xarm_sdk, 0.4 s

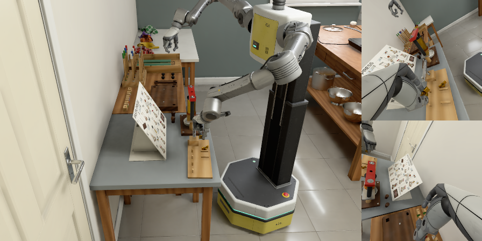R 497 -421 372, 0 0 -100, 91 42 0, 20, tips 16 26 122, 17 76 123, 7 47 80, -11 43 71. L 571 224 153, 0 0 -100, -6 100 0, 3, tips 16 -37 134, 17 -65 136, 7 -47 70, -11 -45 61. Base. Camera 1132 1392 1007, -31 -80 -51, -93 36 0
right.set_servo_cartesian([496.5, -420.8, 372.3, -179.9, 0.0, 114.6])
right.set_gripper_position(161)
right.move_thumb(15.6, 25.7, 122.1)
right.move_index(17.2, 75.5, 123.4)
right.move_middle(6.9, 47.3, 80.0)
right.move_ring(-10.6, 43.3, 71.0)
left.set_servo_cartesian([571.3, 223.9, 153.2, -179.9, 0.2, -176.5])
left.set_gripper_position(24)
left.move_thumb(16.3, -37.0, 134.0)
left.move_index(16.8, -64.9, 135.5)
left.move_middle(7.1, -47.4, 70.4)
left.move_ring(-10.7, -45.0, 61.4)
base.move(0.0, 0.0, 0.0)

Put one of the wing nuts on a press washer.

right.set_servo_cartesian([496.6, -420.7, 372.0, -179.9, 0.1, 114.6])
right.move_thumb(15.4, 25.4, 122.1)
right.move_index(16.8, 76.3, 123.4)
right.move_middle(6.9, 47.4, 79.6)
right.move_ring(-10.5, 43.4, 70.6)
left.set_servo_cartesian([561.9, 179.5, 245.1, -180.0, -0.3, -184.4])
left.set_gripper_position(0)
left.move_thumb(18.3, -54.0, 129.0)
left.move_index(19.5, -47.6, 129.4)
left.move_middle(7.1, -48.4, 67.8)
left.move_ring(-10.7, -46.5, 60.4)
